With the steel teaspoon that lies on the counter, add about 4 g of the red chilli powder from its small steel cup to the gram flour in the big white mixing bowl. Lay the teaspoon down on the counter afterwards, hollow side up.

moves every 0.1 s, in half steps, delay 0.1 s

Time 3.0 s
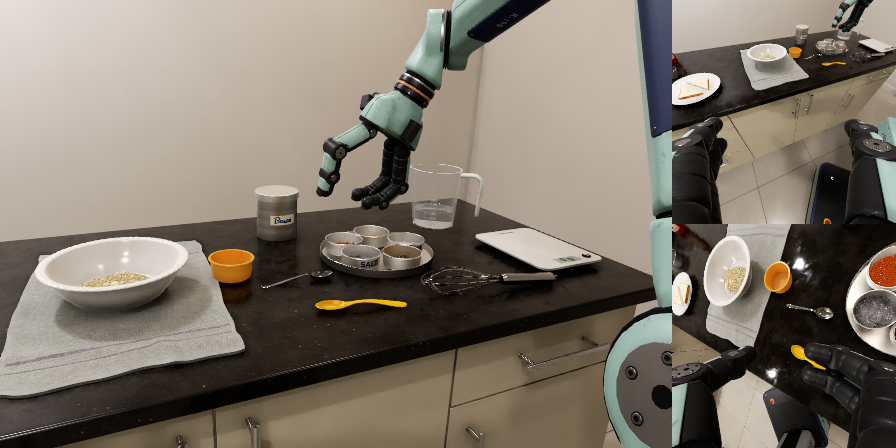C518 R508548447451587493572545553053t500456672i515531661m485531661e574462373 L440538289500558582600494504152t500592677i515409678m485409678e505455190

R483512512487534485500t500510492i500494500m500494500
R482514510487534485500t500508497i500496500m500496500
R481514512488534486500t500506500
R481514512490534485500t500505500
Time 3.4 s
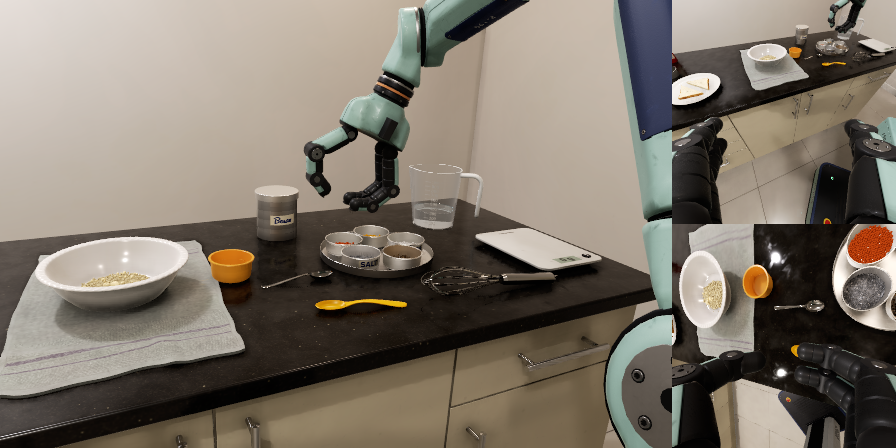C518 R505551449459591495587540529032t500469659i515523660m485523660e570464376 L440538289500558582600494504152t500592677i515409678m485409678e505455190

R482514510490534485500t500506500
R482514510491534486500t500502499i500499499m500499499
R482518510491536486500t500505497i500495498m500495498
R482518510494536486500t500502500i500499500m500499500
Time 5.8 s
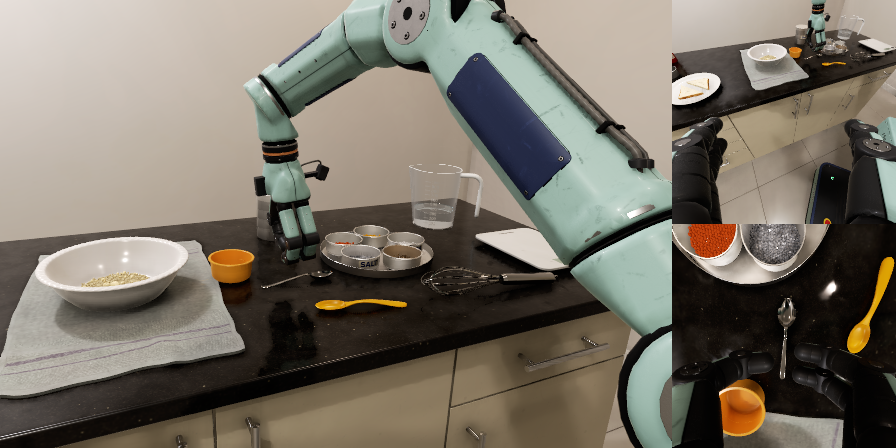C518 R485581463510599504541500409021t500477658i515521660m485521660e529487391 L440538289500558581600494504152t500592677i515409678m485409678e505455190

R499500499
R499504499
R499508499
R497510497
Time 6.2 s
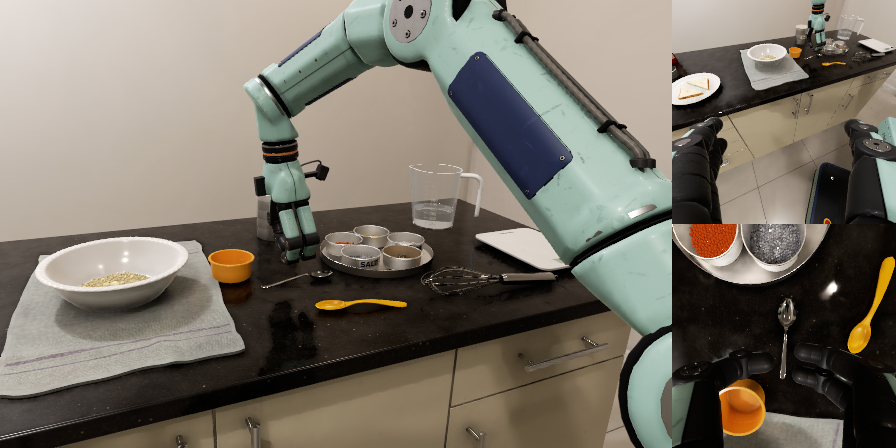C518 R485581463510599505541500409021t500477658i515521660m485521660e529487391 L440538289500558582600494504152t500592677i515409678m485409678e505455190

R497512497
R497512497
R499512499e490504499
R497510500e489504498
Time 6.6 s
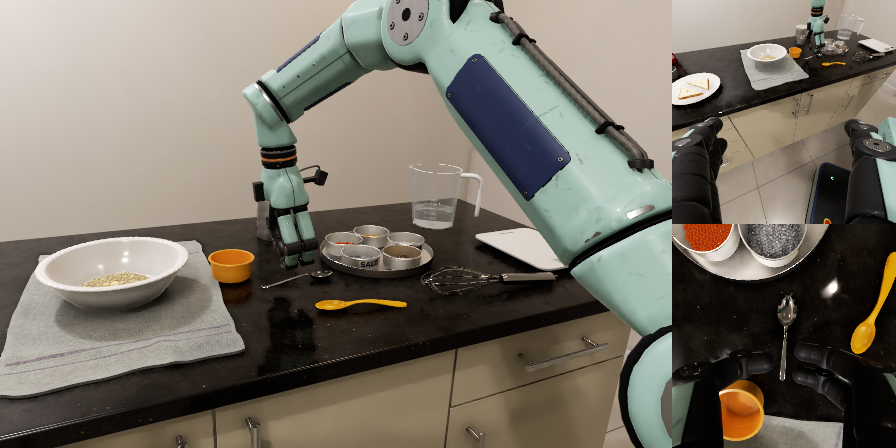C518 R485583462510599505541500409021t500477658i515521660m485521660e529487391 L440538289500558582600494504152t500592677i515409678m485409678e505455190

R497510500500502500500e491504497
R499510499e493504499
R501512499e493504499
R499512499e493502499
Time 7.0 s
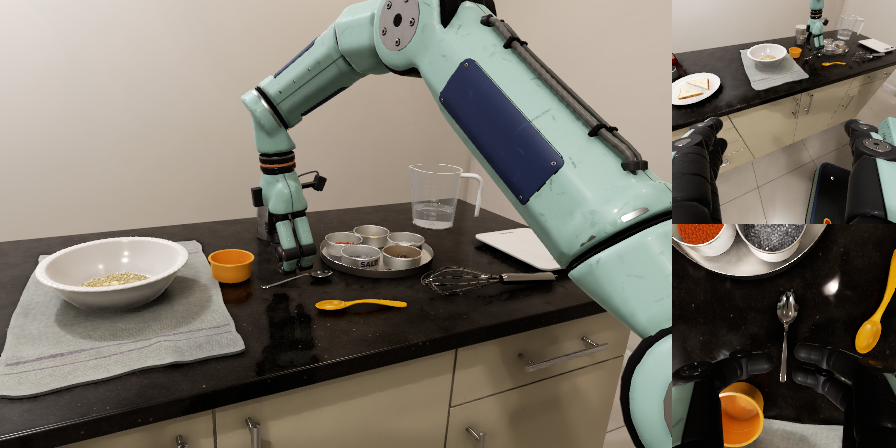C518 R484586462510599504540500409021t500477658i515521660m485521660e527488391 L440538289500558581600494504152t500592677i515409678m485409678e505455190

R497510500e493502499
R500510500e493504499
R500512500e494504500
R499512499e494504500
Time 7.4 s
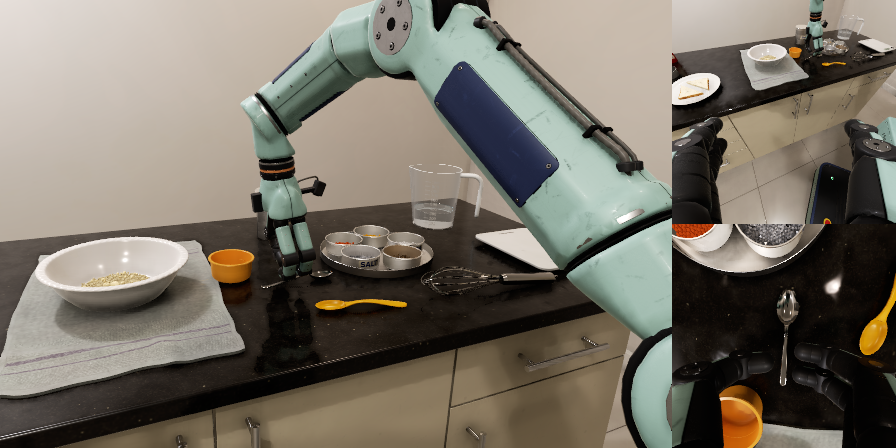C518 R484588462510599504541500409021t500477658i515521660m485521660e525489390 L440538289500558581600494504152t500592677i515409678m485409678e505455190

R500512500e494504500
R500512500e494504500
R500510500e496504499
R500510500e496504499
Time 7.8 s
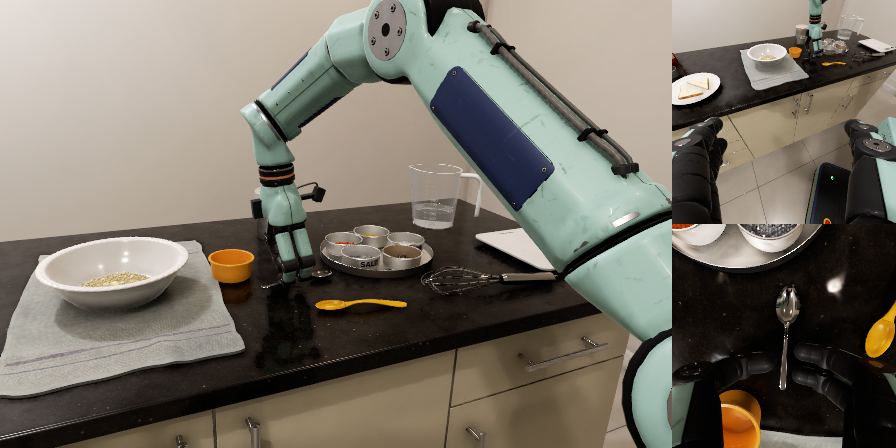C518 R484591462510599504541500409021t500477658i515521660m485521660e524490390 L440538289500558582600494504152t500592677i515409678m485409678e505455190

R501512499e494504500
R500510500
R500512500
R500512500
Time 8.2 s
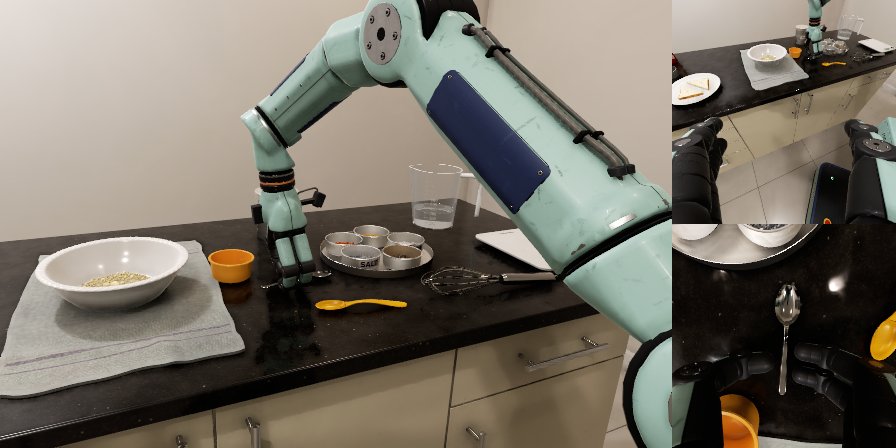C518 R484593462510599504541500409021t500477658i515521660m485521660e523491390 L440538289500558582600494504152t500592677i515409678m485409678e505455190

R500498500
hold
hold
hold
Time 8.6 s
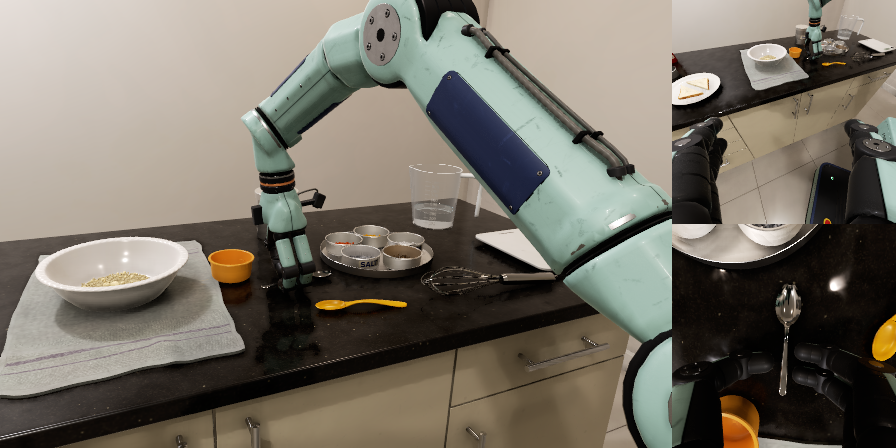C518 R484593462510599504541500409022t500477658i515521660m485521660e523491390 L440538290500558581600494504152t500592677i515409678m485409678e505455190

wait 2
Rt500502500i500499500m500499500
R499500499t500505500i500495500m500495500
hold
Rt500504500i500495500m500495500
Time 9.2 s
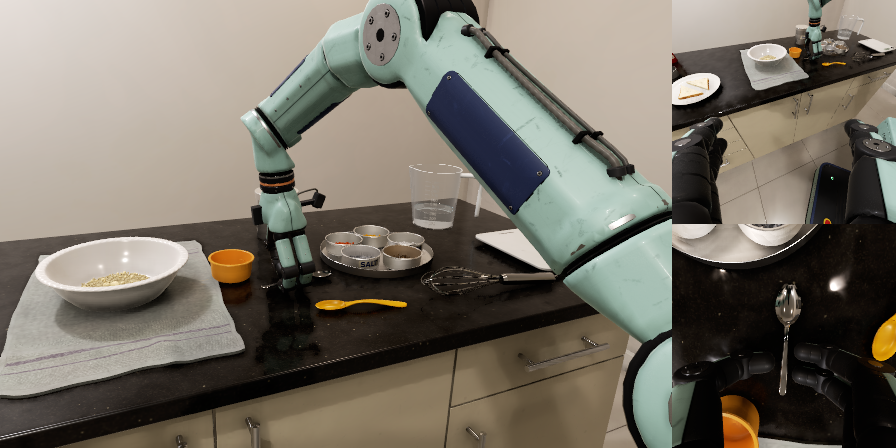C518 R484593462510599504541500409018t500479658i515520660m485520660e523491390 L440538289500558582600494504152t500592677i515409678m485409678e505455190

Rt500503500i500495500m500495500
Rt500503500i500495500m500495500
Rt500503500i500495500m500495500
Rt500504500i500495500m500495500
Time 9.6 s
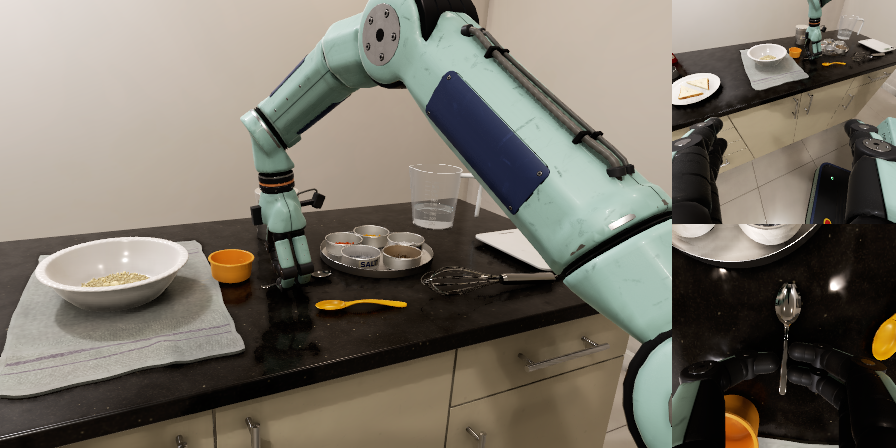C518 R484593462510599504541500409007t500483658i515513660m485514660e523491390 L440538289500558582600494504152t500592677i515409678m485409678e505455190

Rt500504500i500495500m500495500
Rt500501500i500496500m500499500
Rt500501499i500499499m500499499
Rt500502498i500499498m500498498
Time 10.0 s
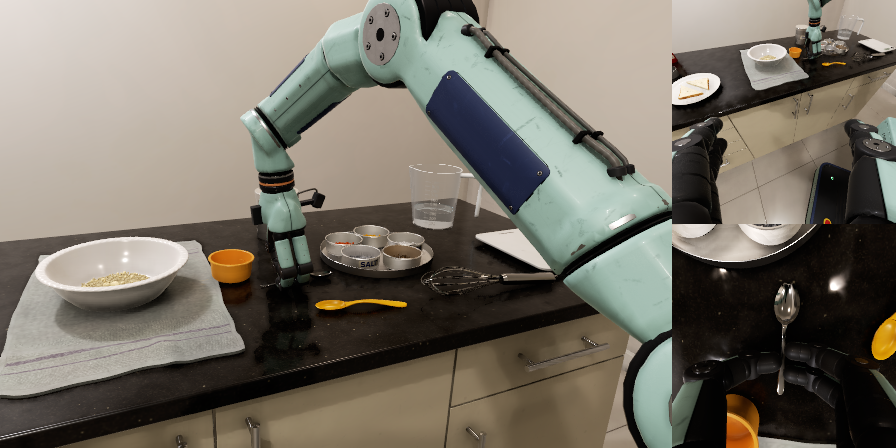C518 R484593462510599504541500409001t500486659i515509661m485510661e523491390 L440538289500558582600494504152t500592677i515409678m485409678e505455190

hold
Rt500503498i500498499m500497499
Rt500503499
hold
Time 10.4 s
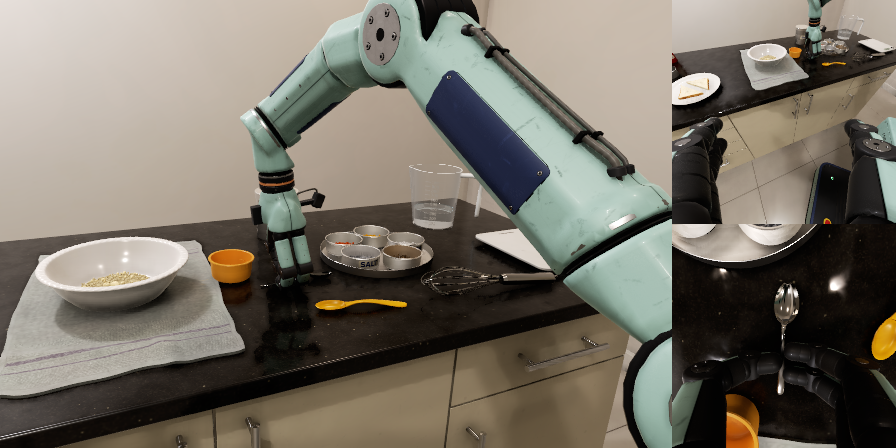C518 R484593462510599504541500409000t500487658i515509659m485509659e523491390 L440538289500558582600494504152t500592677i515409678m485409678e505455190

hold
R503492500
R503478500500498500500e498492493
R504456501497490500500e500486489
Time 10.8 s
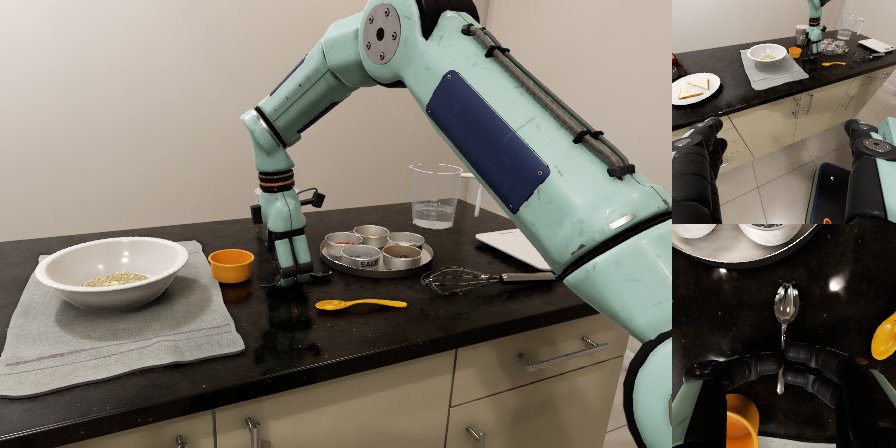C518 R484592462510599504541500409000t500487658i515508659m485509659e523490390 L440538289500558582600494504152t500592677i515409678m485409678e505455190

R507440501494480500500e508484491
R513444504493472502500
R517456505492466500500
R520466505490464499500
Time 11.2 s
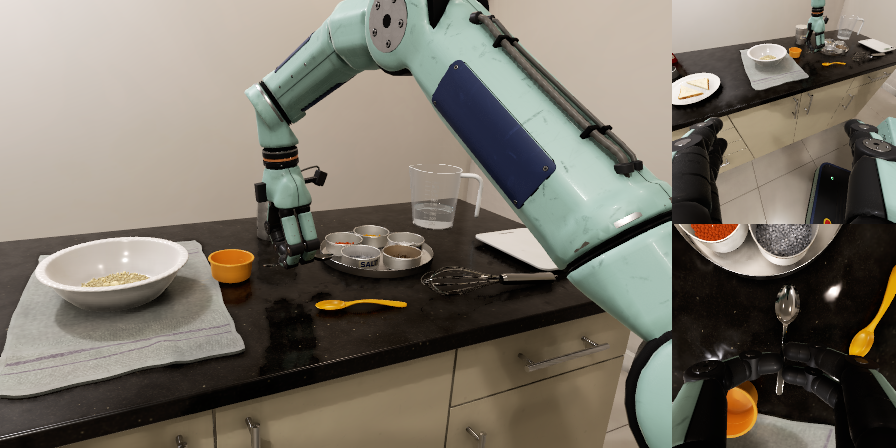C518 R485582462509600503552498415000t500487658i515508659m485508659e525487389 L440538289500558582600494504152t500592677i515409678m485409678e505455190

R520468505490462499500
R521470506489462498500
R522470509489462498500
R522474509490462496500
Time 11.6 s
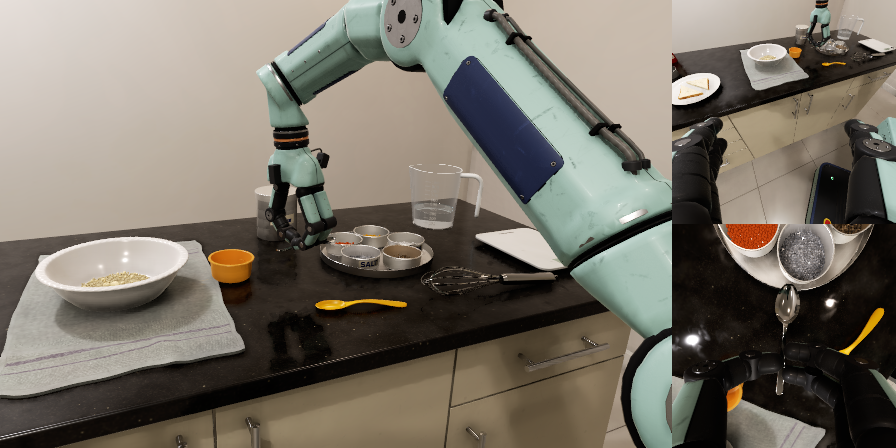C518 R490574463510599497576491435000t500487658i515508659m485508659e529487391 L440538289500558582600494504152t500592677i515409678m485409678e505455190

R523474508491462497500
R524476509493462496500
R524478512491462495500
R525486515491464495500
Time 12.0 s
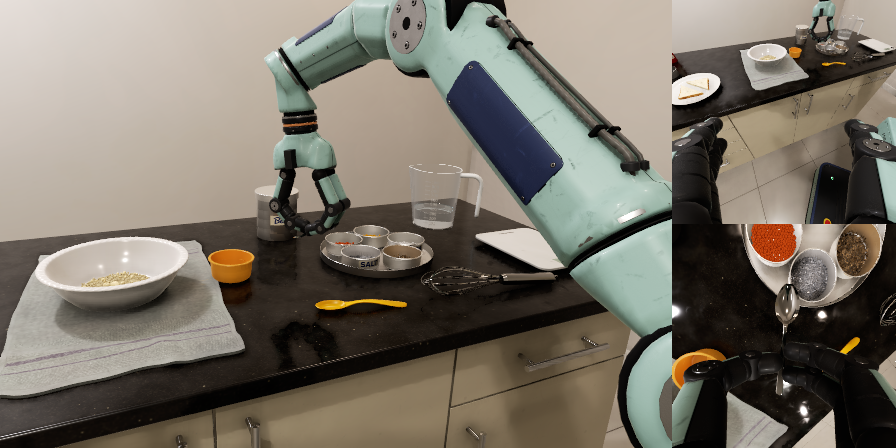C518 R495569465512599495589486457000t500487658i515508659m485508659e530488393 L440538289500558582600494504152t500592677i515409678m485409678e505455190

R525492515493464493500
R526494516493462493500
R526496516494462495500
R526498519494462495500
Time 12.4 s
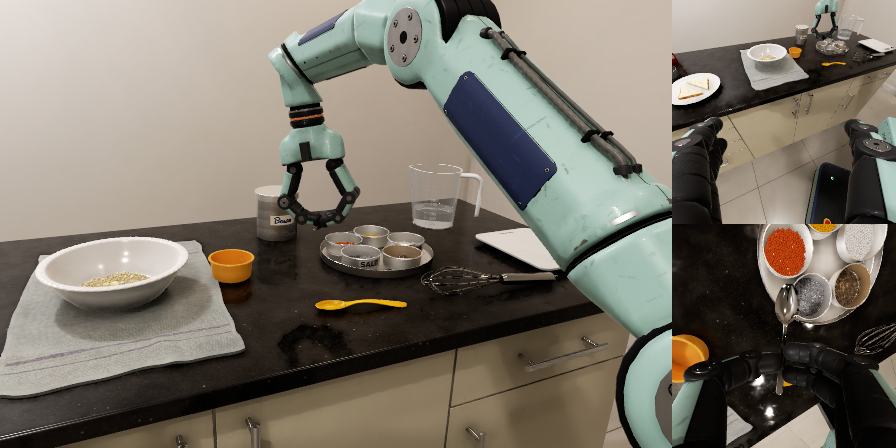C518 R500567468518598493597481483000t500487658i515508659m485508659e530492395 L440538289500558582600494504152t500592677i515409678m485409678e505455190

R526498519496462493500
R525498520497462492500
R523496522497462492500
R525496523497462492500
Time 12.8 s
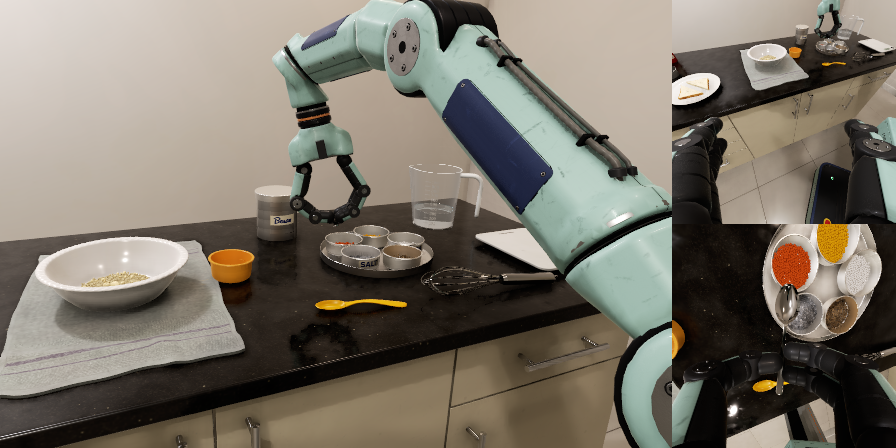C518 R506566472525597496596476512000t500487658i515508659m485508659e530493397 L440538289500558582600494504152t500592677i515409678m485409678e505455190

R526498525497462492500
R523498525497462492500
R522498526498462490500
R523498528500462492500
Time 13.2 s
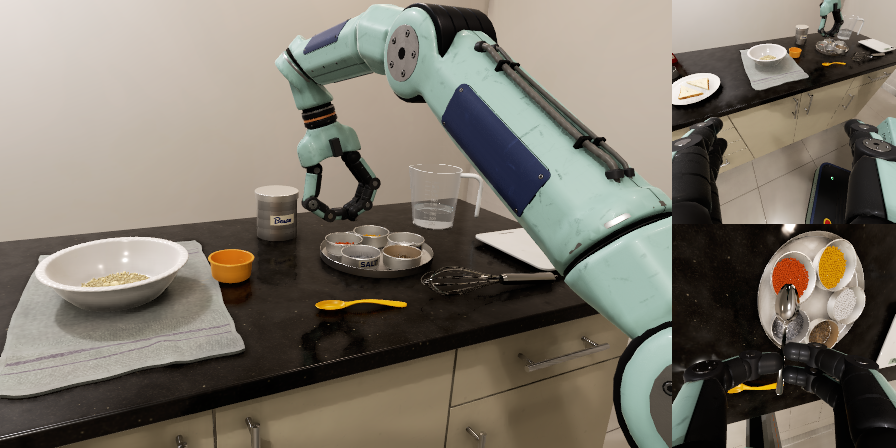C518 R511566478531595501588471539000t500487658i515508659m485508659e530495398 L440538289500558582600494504152t500592677i515409678m485409678e505455190

R523498528500462492500
R522496529500462492500
R521496530500462492500
R518498531501464490500
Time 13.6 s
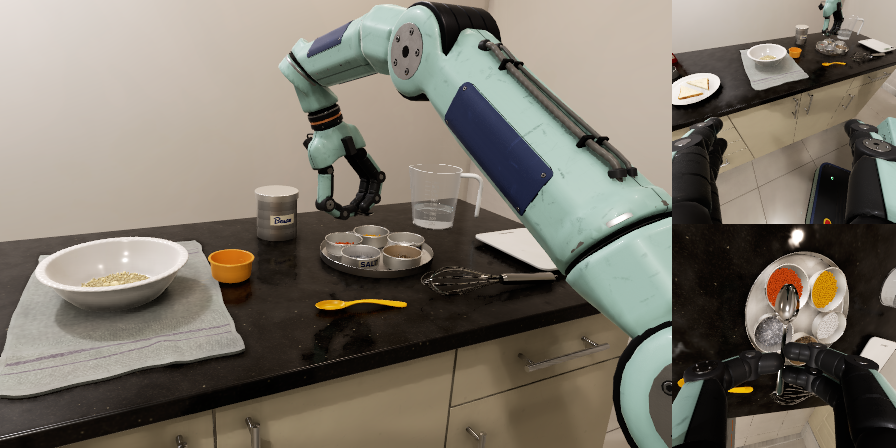C518 R516565484535593510571467562000t500487658i515508659m485508659e531494398 L440538289500558582600494504152t500592677i515409678m485409678e505455190

R516500529504464487500
R514504529504464484500
R511506527505466483500
R509508525508468480500
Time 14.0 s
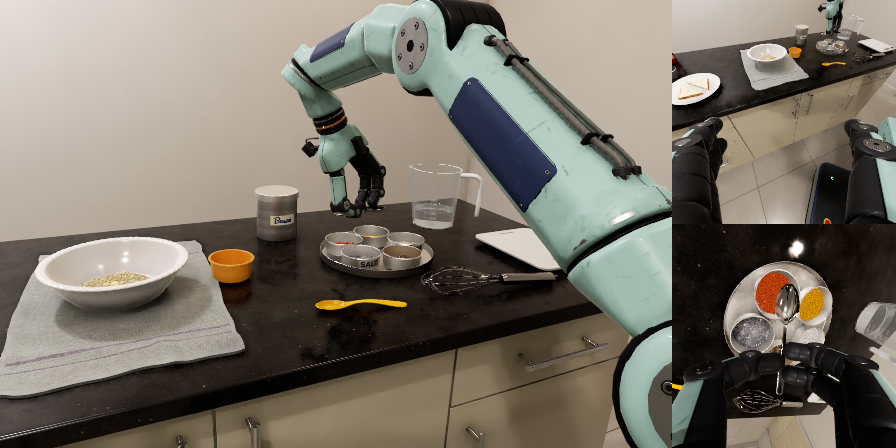C518 R520566491540589521549460578000t500487658i515508659m485508659e532493398 L440538289500558582600494504152t500592677i515409678m485409678e505455190

R509508522508468480500e503486491
R506510522508468480500e505486491
R506510522511468480500
R505510524511466480500
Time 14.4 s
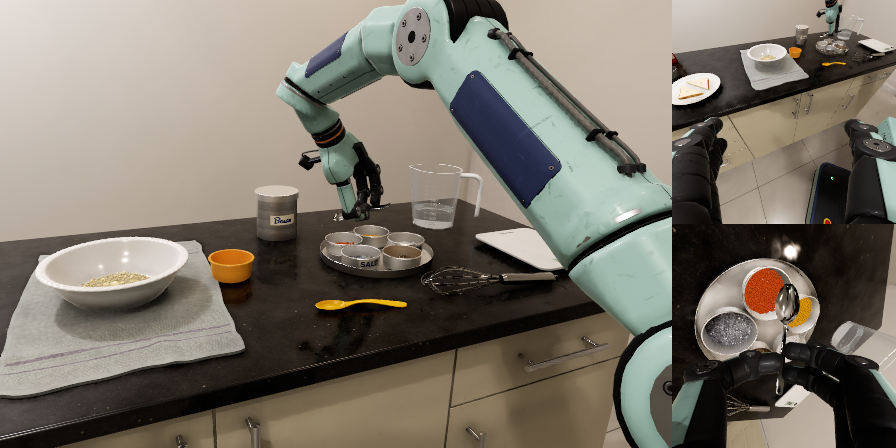C518 R522567496546582535523451584000t500487658i515508659m485508659e532491396 L440538289500558582600494504152t500592677i515409678m485409678e505455190

R506508522509466481500
R508508521511468483500
R505510518511470486500
R502508516508476488500
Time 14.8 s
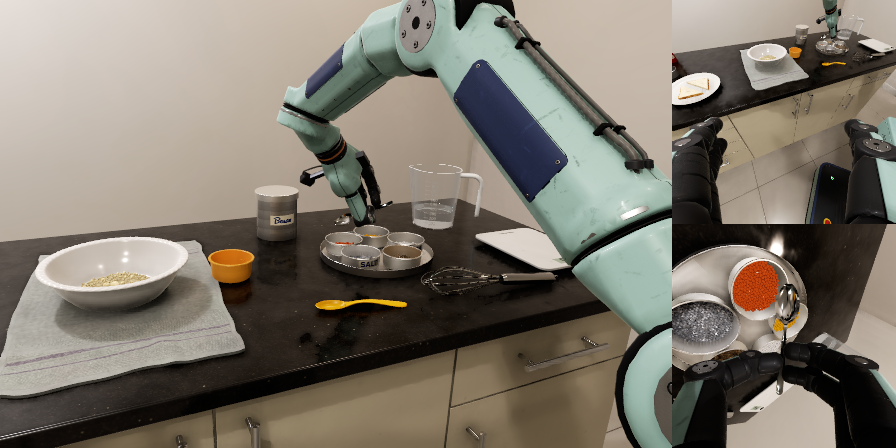C518 R523569502546572552495444583000t500487658i515508659m485508659e533487394 L440538289500558581600494504152t500592677i515409678m485409678e505454190

R502506513507482490500
R500504506504490496500
hold
hold
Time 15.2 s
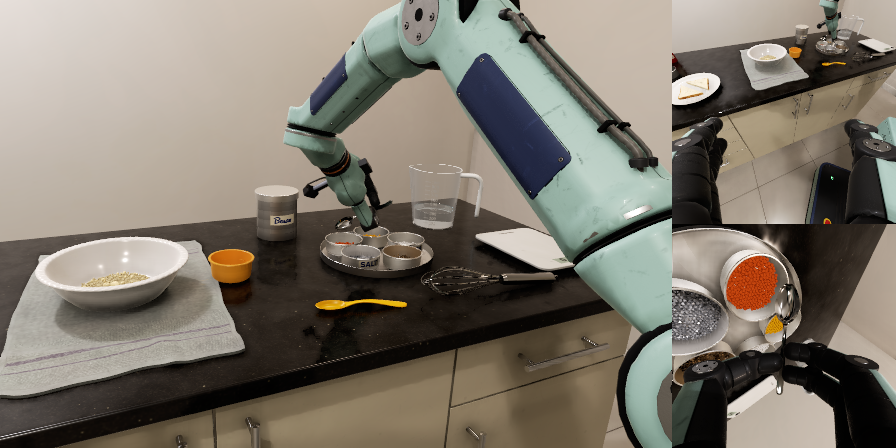C518 R524571505543566561480441578000t500487658i515508660m485508659e533486392 L440538290500558581600494504152t500592677i515409678m485409678e505454190

R500498500
hold
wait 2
R501498501
hold
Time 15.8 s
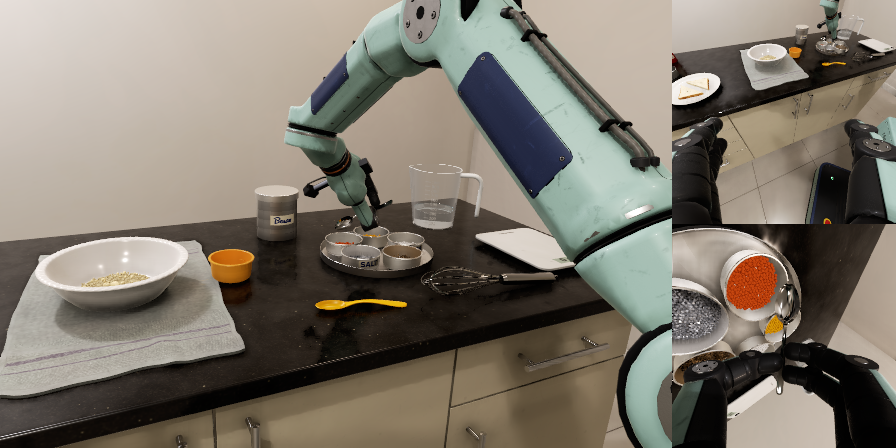C518 R524570504543566561480441578000t500487658i515508660m485508659e533486392 L440538289500558582600494504152t500592677i515409678m485409678e505454190

hold
hold
R504504498496504504500
R506512497492508512500
R508520497489510514500
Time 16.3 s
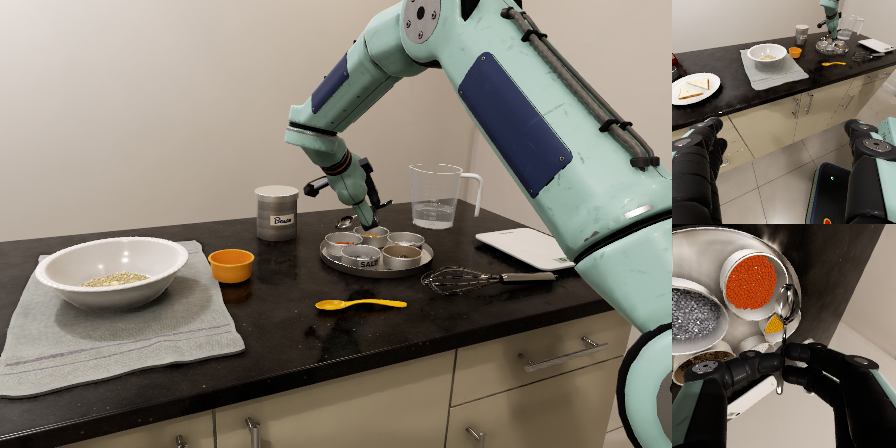C518 R524571505543567560482441579000t500487658i515508660m485508659e534486393 L440538289500558582600494504152t500592677i515409678m485409678e505454190

R507524498490508513500
R504528498493506507500
R501530499497502503500
R501528499500500503500
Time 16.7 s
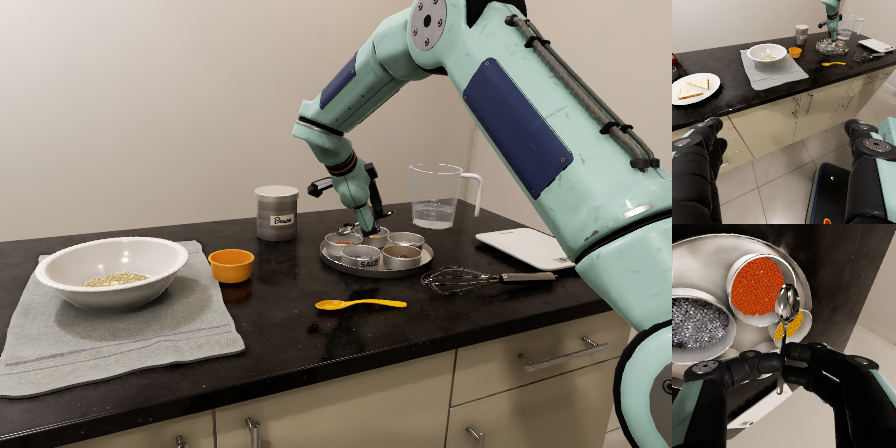C518 R525577504540575553492446583000t500487658i515508660m485508659e535489396 L440538289500558582600494504152t500592677i515409678m485409678e505454190

R501522499
R501514499500500503500
R501510499500500503500
hold
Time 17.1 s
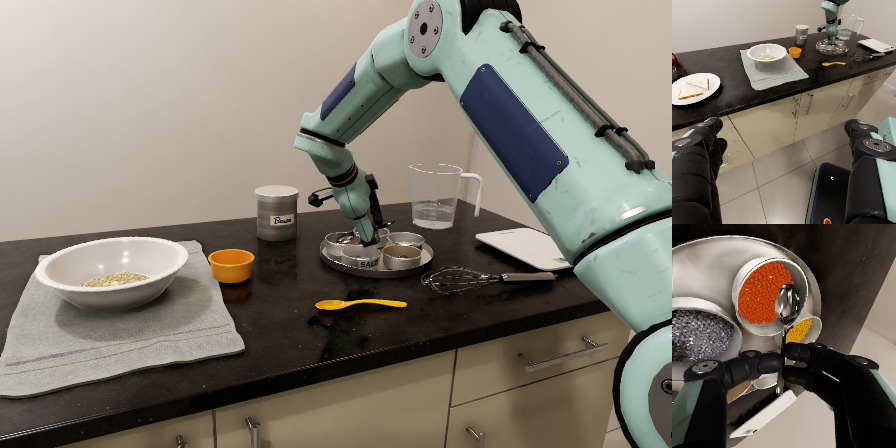C518 R525581504539575553492445583000t500487658i515508660m485508659e535489396 L440538289500558582600494504152t500592677i515409678m485409678e505454190

hold
hold
hold
hold
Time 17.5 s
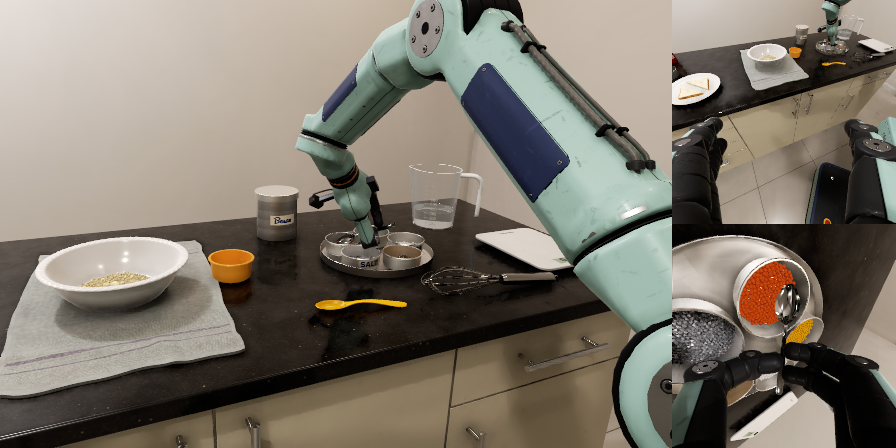C518 R525581504539575553493445583000t500487658i515508660m485508659e536489396 L440538289500558582600494504152t500592677i515409678m485409678e505454190

hold
hold
hold
hold
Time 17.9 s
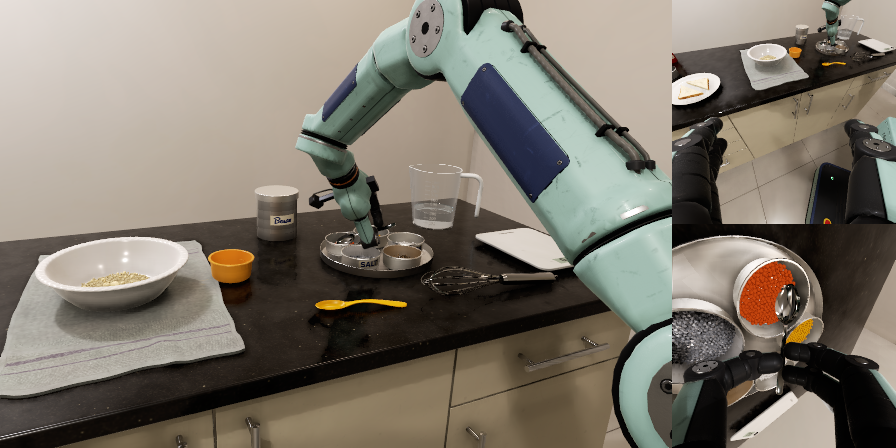C518 R525581504538575553493445583000t500487658i515508660m485508659e536489396 L440538289500558582600494504152t500592677i515409678m485409678e505454190

hold
hold
hold
hold
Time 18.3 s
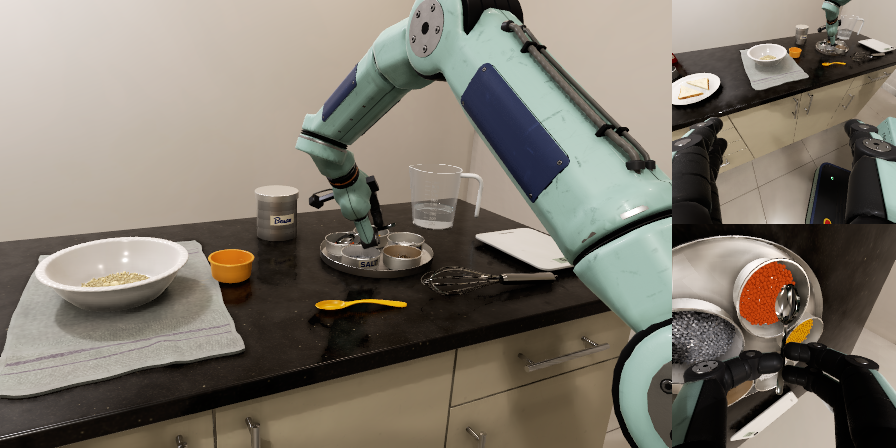C518 R525581504538575553493445583000t500487658i515508659m485508659e536489396 L440538289500558582600494504152t500592677i515409678m485409678e505454190

hold
hold
hold
hold
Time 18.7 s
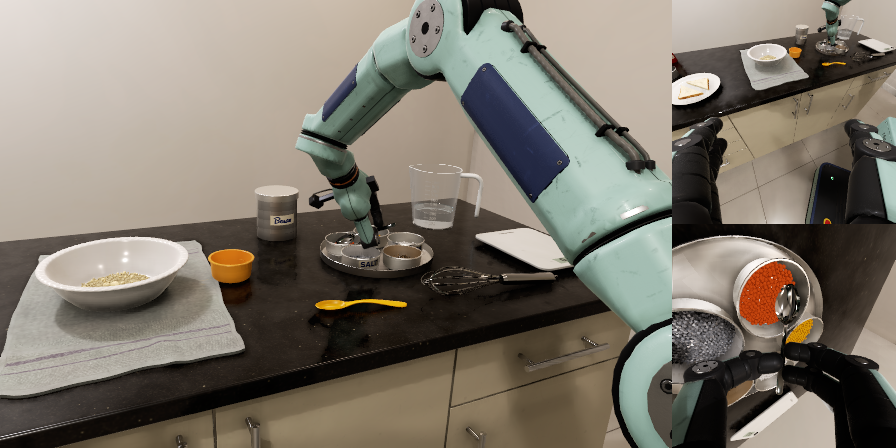C518 R525581504539575553493445583000t500487658i515508659m485508659e536489396 L440538289500558582600494504152t500592677i515409678m485409678e505454190

hold
R498500496
R497500492
R495498485
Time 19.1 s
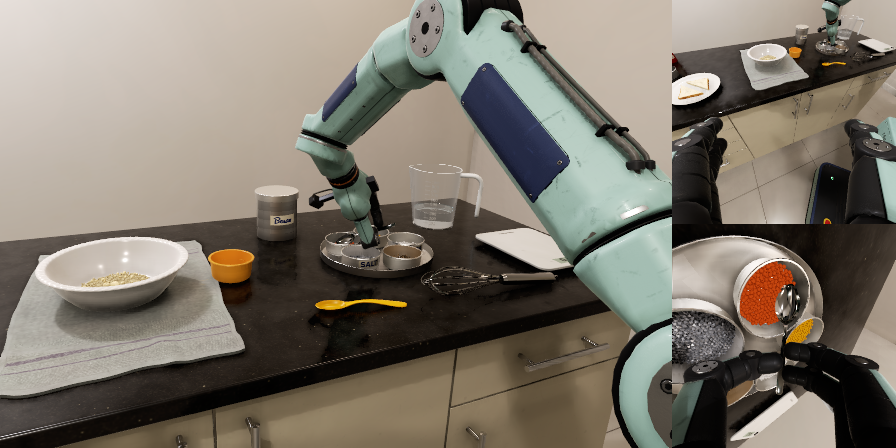C518 R525581503539575553493445583000t500487658i515508660m485508659e536489396 L440538289500558582600494504152t500592677i515409678m485409678e505454190

R494498480
R494500478
R492502476
R492502476496502502500
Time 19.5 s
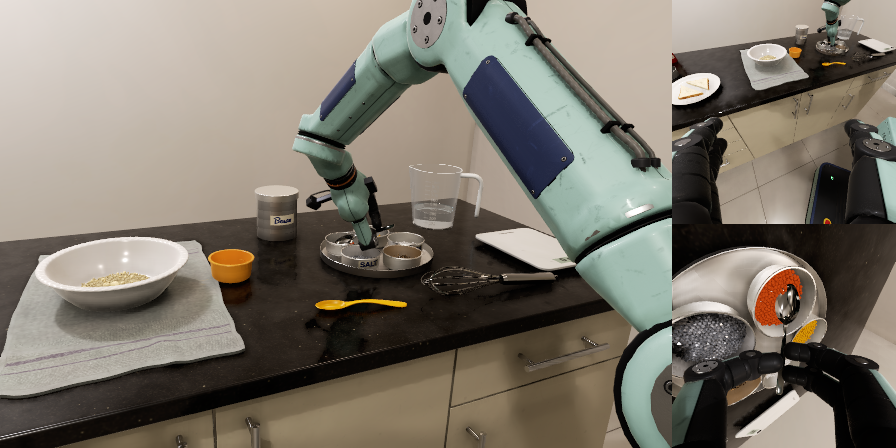C518 R524581500538575553493445583000t500487658i515508660m485508659e536486394 L440538289500558582600494504152t500592677i515409678m485409678e505454190

R494500478493504504500
R498500484486508509500
R500500492478512512500
R500500497474514514500
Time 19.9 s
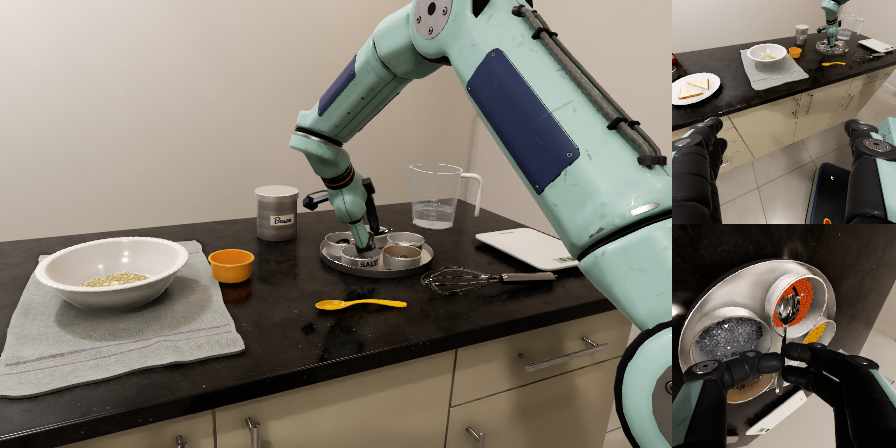C518 R523581495537579548497449586000t500487658i515508660m485508659e537485394 L440538289500558582600494504152t500592677i515409678m485409678e505454190

R501502501472516515500
R504502501469516515500
R504502501471514514500
R503496503479508511500
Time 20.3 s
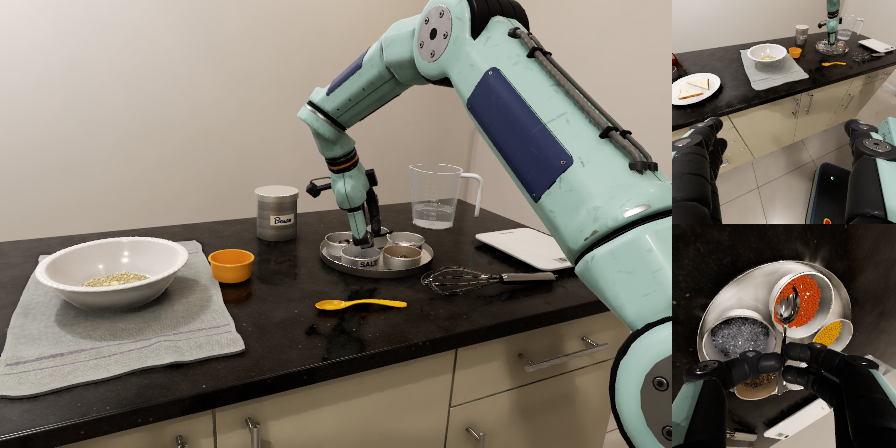C518 R523582494533591527511468594000t500487658i515508660m485508659e539492400 L440538289500558582600494504152t500592677i515409678m485409678e505454190

R502488504
R505486510504494498500
R506488517514484494500
R506492522518476492500
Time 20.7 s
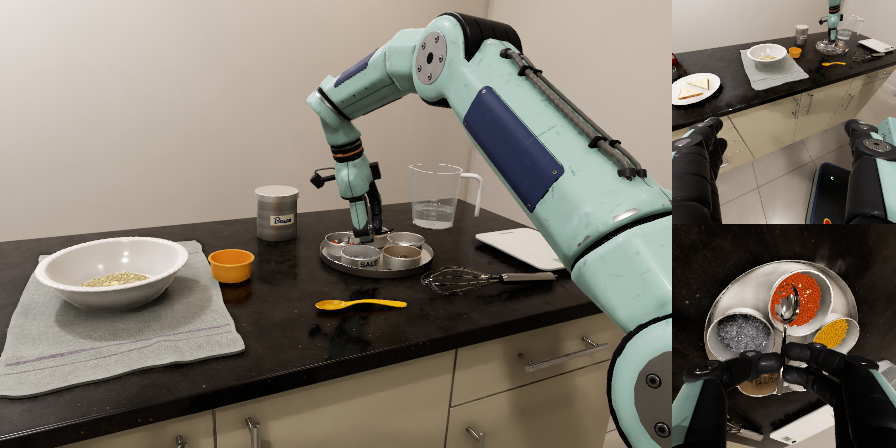C518 R524580495530594519514476596000t500487658i515508660m485508659e539496403 L440538289500558582600494504152t500592677i515409678m485409678e505454190

R505492524521472489500
R504494523522472491500
R502496521521472492500
R502496524521472492500
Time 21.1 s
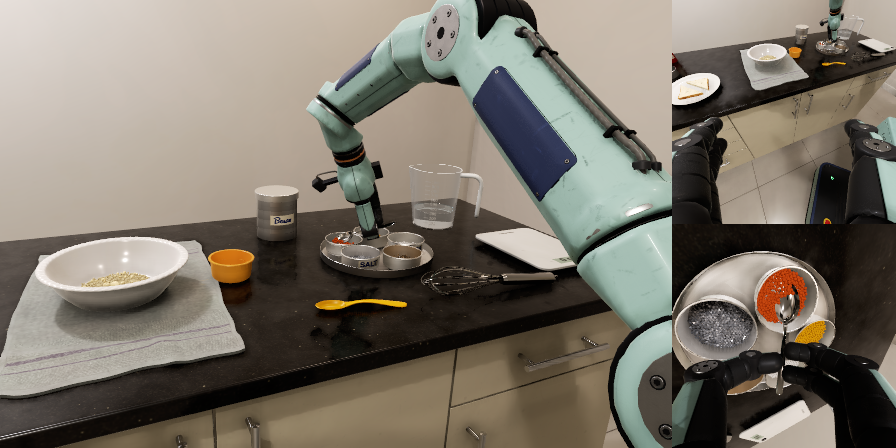C518 R525579500530588538494462592000t500487658i515508660m485508659e541490399 L440538289500558581600494504152t500592677i515409678m485409678e505454190

R501498525521472492500
R498500526522472494500e514482488
R496502521521472495500
R498508514513482498500
